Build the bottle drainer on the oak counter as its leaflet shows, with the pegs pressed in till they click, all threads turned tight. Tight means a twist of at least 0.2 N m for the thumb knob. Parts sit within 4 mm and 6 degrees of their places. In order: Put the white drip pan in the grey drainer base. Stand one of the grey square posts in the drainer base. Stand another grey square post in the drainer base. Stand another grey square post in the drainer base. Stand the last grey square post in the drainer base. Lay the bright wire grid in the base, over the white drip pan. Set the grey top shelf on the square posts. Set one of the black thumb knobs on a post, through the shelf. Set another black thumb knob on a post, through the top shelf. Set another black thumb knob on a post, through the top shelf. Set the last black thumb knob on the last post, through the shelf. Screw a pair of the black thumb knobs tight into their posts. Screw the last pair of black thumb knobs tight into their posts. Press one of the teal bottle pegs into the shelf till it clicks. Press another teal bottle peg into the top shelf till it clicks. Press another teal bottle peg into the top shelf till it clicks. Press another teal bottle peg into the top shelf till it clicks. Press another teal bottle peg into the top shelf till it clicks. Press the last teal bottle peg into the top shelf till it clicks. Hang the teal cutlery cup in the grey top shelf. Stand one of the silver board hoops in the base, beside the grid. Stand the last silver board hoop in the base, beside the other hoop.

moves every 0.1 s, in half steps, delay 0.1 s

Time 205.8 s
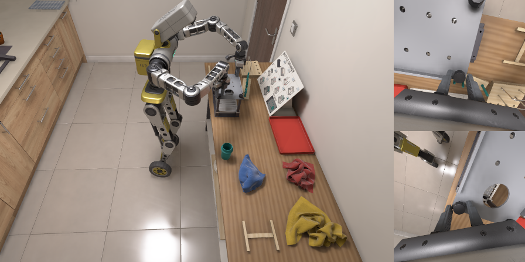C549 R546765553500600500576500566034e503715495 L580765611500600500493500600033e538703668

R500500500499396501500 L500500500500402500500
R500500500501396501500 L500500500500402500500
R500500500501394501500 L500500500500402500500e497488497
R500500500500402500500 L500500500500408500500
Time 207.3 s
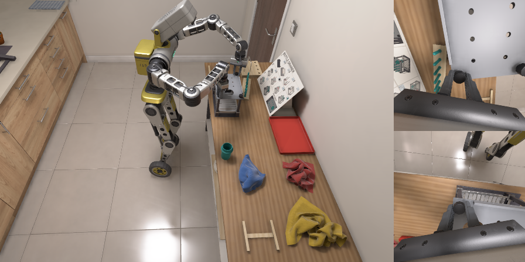C549 R546765552500600500462500592025e503717495 L580765611500600500405500532026e537700668

R500500500500544500500 L500500500500542500500
R500500500500586500500e499494499 L500500500500582500500
R500500500500604500500 L500500500500598500500
R500500500500604500500 L500500500500598500500e501508501
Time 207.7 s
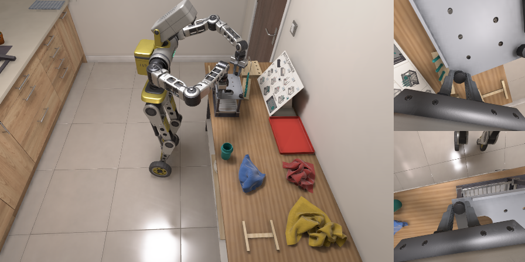C549 R546765553500600500501500600025e503716495 L580765611500600500424500565026e537701668

R500500500499604499500 L500500500500598500500
R500500500499604499500e499494499 L500500500500598500500
R500500500500606500500 L500500500500600500500
R500500500500606500500 L500500500500600500500e500506503
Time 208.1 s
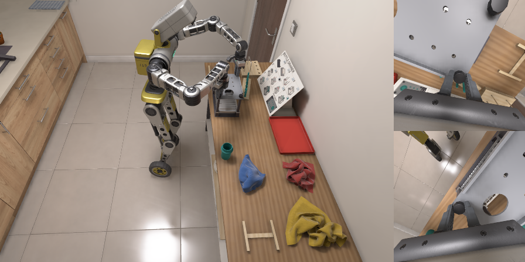C549 R546765553500600500571500571025e503716495 L580765611500600500487500599026e538703669

R500500500500604500500 L500500500500598500500
R500500500499604499500e497492497 L500500500500598500500
R500500500499606499500 L500500500500600500500
R500500500500606500500 L500500500500600500500e501504499
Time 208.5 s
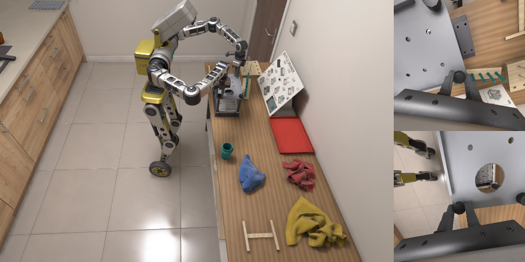C549 R546765553500600500600500500025e503715495 L580765611500600500557500582026e538705669

R500500500500604500500 L501500501500598500500
R500500500499604499500 L500500500500598500500
R500500500499606499500 L500500500500598500500e501504499
R500500500499606499500 L500500500500600500500
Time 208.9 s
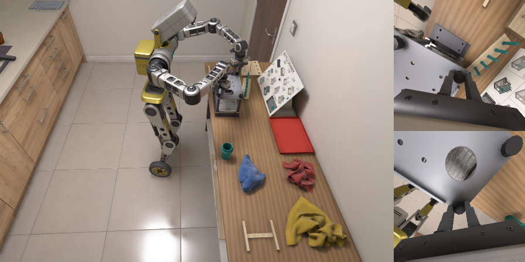C549 R546765553499600500572500430025e503714495 L580765611499600500597501523026e538707669

R501500499499604499500e497492497 L500500500500600500500
R501500499499604499500 L500500500499598499500
R501500499499606499500 L500500500499598499500
R500500500499606499500 L501500499500600500500e499502501
